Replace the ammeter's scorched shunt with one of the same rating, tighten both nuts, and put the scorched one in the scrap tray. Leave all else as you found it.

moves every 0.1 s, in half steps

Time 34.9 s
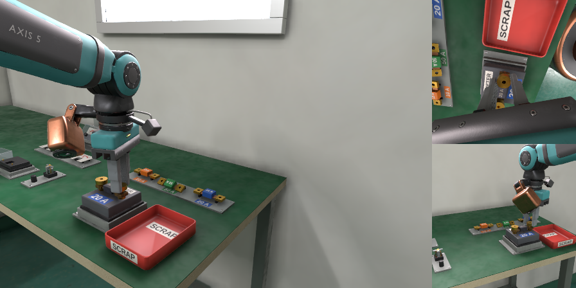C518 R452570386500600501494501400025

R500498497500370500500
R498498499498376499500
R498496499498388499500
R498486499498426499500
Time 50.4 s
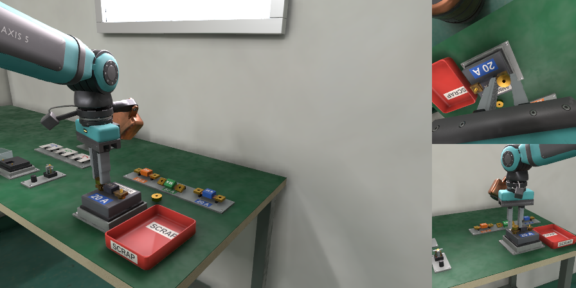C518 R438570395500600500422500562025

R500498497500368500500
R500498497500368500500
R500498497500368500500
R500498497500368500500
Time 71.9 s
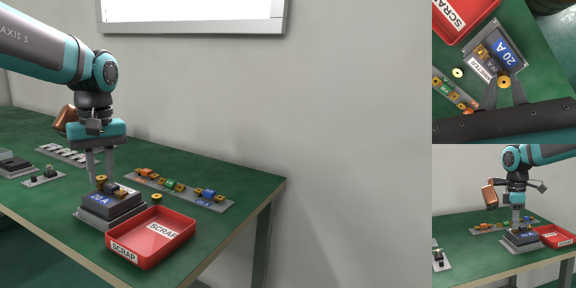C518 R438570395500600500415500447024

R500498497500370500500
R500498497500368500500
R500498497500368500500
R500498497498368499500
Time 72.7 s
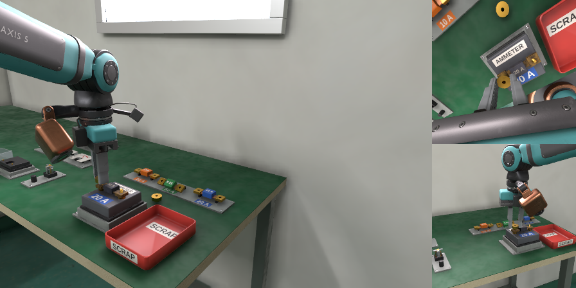C518 R438570395500600500568501427023

R500486497500426500500
R500478497498464499500
R500480497
hold
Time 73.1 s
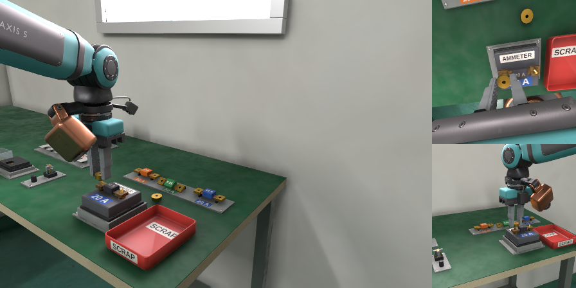C518 R438568395500600500589500453023

R500496500
hold
hold
R513496519500516500500
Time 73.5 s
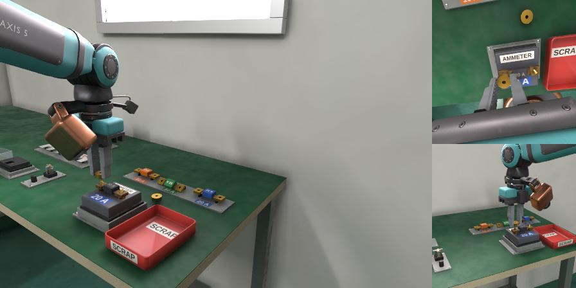C518 R438567395500600500589500454023

R529494543500534500500
R545492571500552500500
R553494585500562500500
R554508586503568500500
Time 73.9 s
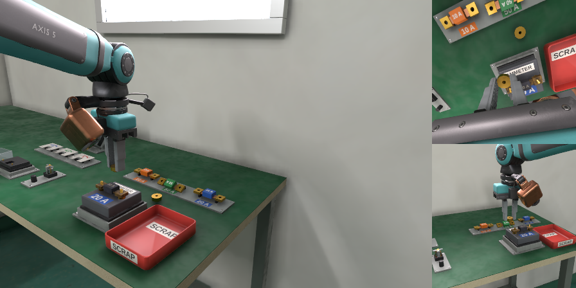C518 R445566406500600499572500431023

R550532578503568500500
R534562552501568498500
R517584527500564500500
R504584505500556500500
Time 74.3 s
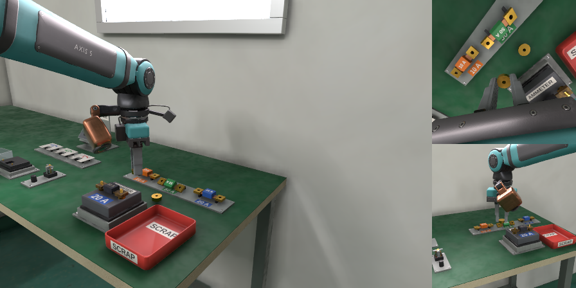C518 R452574417500600499541500409023

R498570499503542500500
R500548497503524500500
R498530499500510500500
R500514497
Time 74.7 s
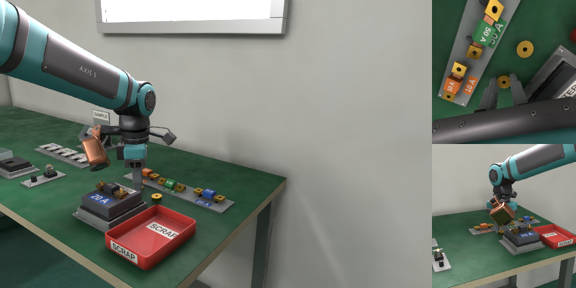C518 R452587417500600500518500402023

hold
hold
R498502499500500500515
hold
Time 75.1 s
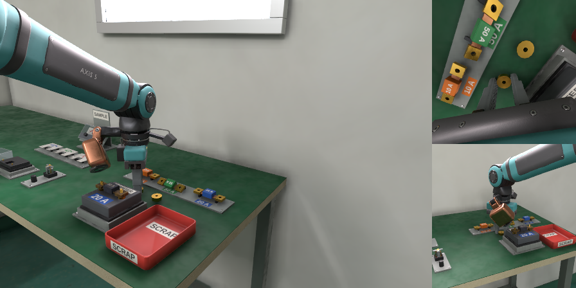C518 R452588417500600500518500402037

hold
R500496497
R500478497500504503500
R498450499500510507500
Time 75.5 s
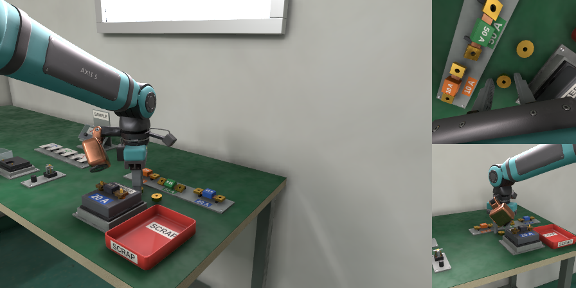C518 R452587417499600500516500401038

R497416498500524514500
R494390495498540523500
R489390475501554530500
R482412443503560534500
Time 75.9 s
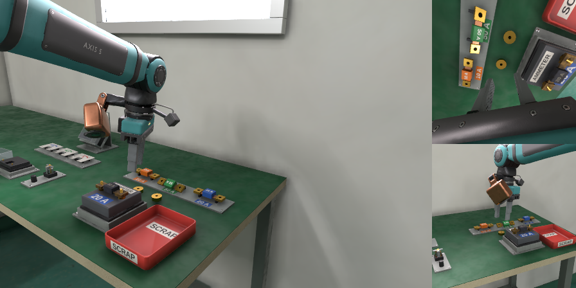C518 R451569415484599502490500400038

R475448408507560535500
R473478387510560534500
R475498391511554530500
R481506410510544524500
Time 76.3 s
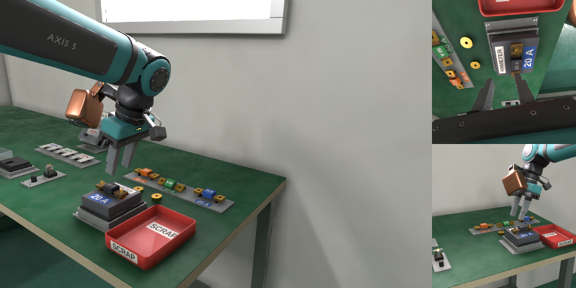C518 R446565396468593517455500411038

R486506441508530516500
R492502470
hold
R500498497
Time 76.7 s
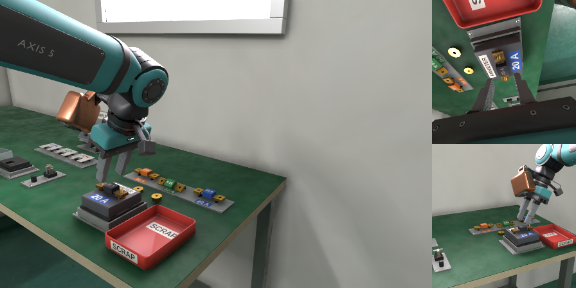C518 R445565391465591523446500416038

hold
hold
R500516497
R498534499
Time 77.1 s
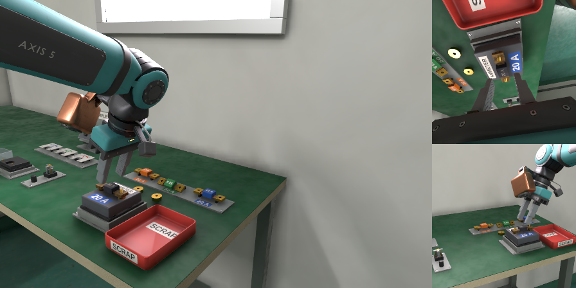C518 R445567390465591522447500415038

R498540499
R500530500
R500516497
R500506497500500500462
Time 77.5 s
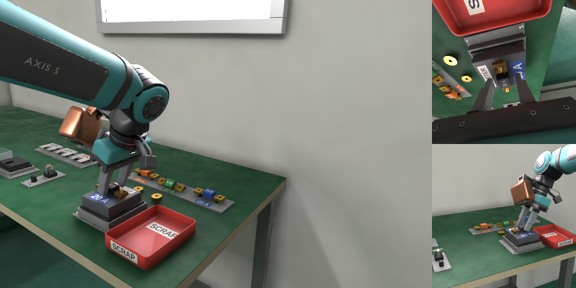C518 R445573390465591522447500415038

hold
hold
hold
R498494499
R498484499
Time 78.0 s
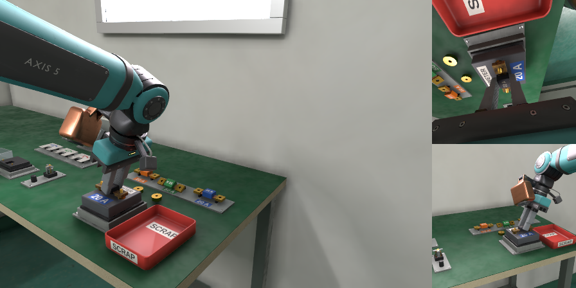C518 R445573390465591522447500415021

R501470498500504500500
R509454491500522500500
R520446480500548500500
R539458459500582500500
